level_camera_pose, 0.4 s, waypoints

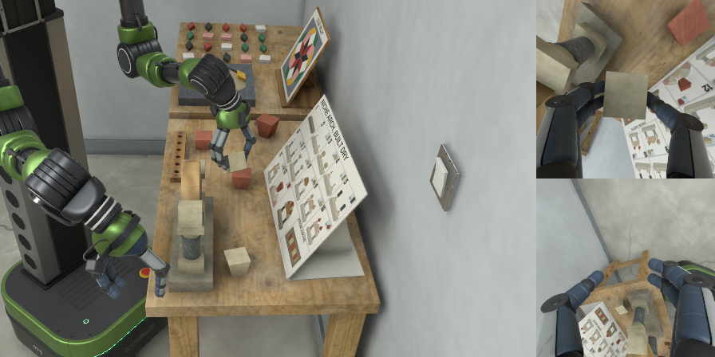R -174 755 634, 20 97 -10, -95 22 20, 61, tips 0 -39 145, 12 38 146, -12 38 146. L -32 841 1133, 3 96 -28, 80 14 59, 45, tips 0 31 145, 12 -31 147, -12 -31 147. Base. Camera 1772, 4 62 78, 100 -7 0
R456689408520597490405522520061t500500500i500500500m500500500 L492710533503596472580514559045t500500500i500500500m500500500 B500500500

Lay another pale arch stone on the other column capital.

R456689409520597490404522520061 L475693532513568428596509526030t500485496i500513497m500513497
